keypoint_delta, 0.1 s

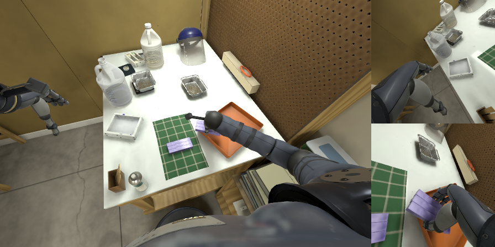R 114 651 437, 0 100 -1, 21 1 98, 54, tips 15 9 124, 21 78 126, 4 78 125, -12 78 121, -28 74 109. L -385 362 282, 0 100 0, 26 0 -97, 96, tips 15 12 123, 21 -106 124, 4 -106 125, -12 -107 122, -28 -104 102. Base. Head -15 55. Camera 1601, 0 82 57, 100 0 0

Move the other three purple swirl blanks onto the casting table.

R473500487509500514491500486t501528496i500485498m501492499r500496499l500500500 L500500499500500502500500501 B500500500
